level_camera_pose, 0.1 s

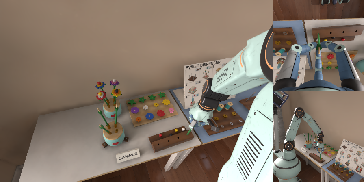R 290 583 332, 0 100 0, -96 0 28, 12, tips 0 -14 146, 13 8 146, -12 7 146. Base. Head -16 46. Camera 1533, 0 72 70, 100 0 0
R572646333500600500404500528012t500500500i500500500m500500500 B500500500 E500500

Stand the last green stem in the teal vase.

R572639333500600500404500528001t500513493i485491491m515492491
